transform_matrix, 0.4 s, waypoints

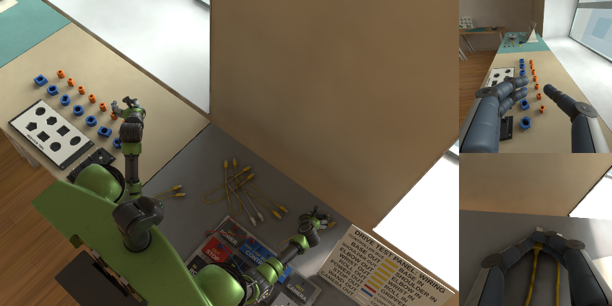R 761 -283 9, 78 -28 -57, -9 -94 33, 2, tips 0 -10 143, 12 4 143, -12 16 146. L 466 638 341, 15 92 -35, 98 -19 -8, 24, tips 0 21 145, 12 -19 146, -12 -20 147. Base. Camera -120 -361 1762, 42 30 -86, 64 -77 4
right matrix: 0.624 -0.092 0.776 0.761 0.204 -0.939 -0.275 -0.283 0.754 0.330 -0.568 0.009; gripper: 0.002; thumb: 0.000 -0.010 0.143; index: 0.012 0.004 0.143; middle: -0.012 0.016 0.146
left matrix: 0.137 0.979 0.153 0.466 0.333 -0.192 0.923 0.638 0.933 -0.076 -0.353 0.341; gripper: 0.024; thumb: 0.000 0.021 0.145; index: 0.012 -0.019 0.146; middle: -0.012 -0.020 0.147
base: 0.000 0.000 0.000

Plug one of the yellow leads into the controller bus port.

right matrix: 0.627 -0.091 0.774 0.761 0.202 -0.940 -0.275 -0.283 0.752 0.329 -0.571 0.023; gripper: 0.000; thumb: 0.000 0.010 0.133; index: 0.012 -0.006 0.138; middle: -0.012 -0.008 0.136
left matrix: 0.138 0.979 0.153 0.466 0.334 -0.192 0.923 0.638 0.933 -0.076 -0.353 0.341
